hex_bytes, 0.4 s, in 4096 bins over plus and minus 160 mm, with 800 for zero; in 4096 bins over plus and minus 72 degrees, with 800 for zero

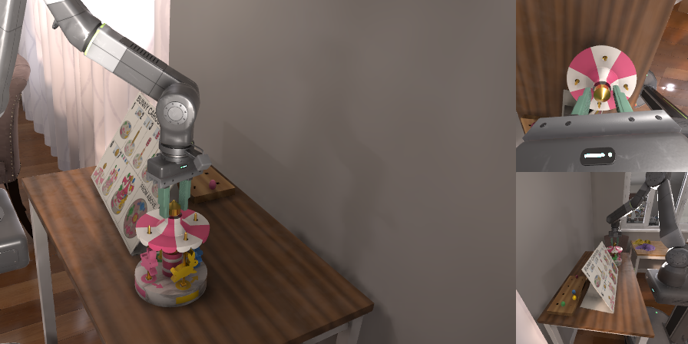R -119 569 931, -1 100 0, -68 -1 -74, 40. Base. Camera 1570, 5 45 89, 99 -10 0

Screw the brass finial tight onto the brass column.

7F88077FA802802528FF5800800800
